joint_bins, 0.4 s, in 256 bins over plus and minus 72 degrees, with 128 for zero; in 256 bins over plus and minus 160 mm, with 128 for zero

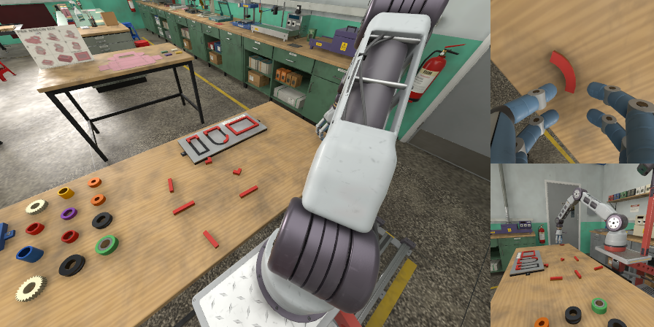R joints 63 50 83 3 44 -128, 587 -581 40, 5 -1 -100, 46 89 1, 35, tips 18 -25 146, 18 26 146, -18 26 146, -18 -26 147. Torso joints 423. Base. Head -36 47. Camera 270 143 574, 55 -40 -74, -59 -81 0

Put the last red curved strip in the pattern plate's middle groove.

128 129 128 128 127 128 68 128 129 128 128 127 128 128 126 128 128 129 128 128 128 128 128 128 128
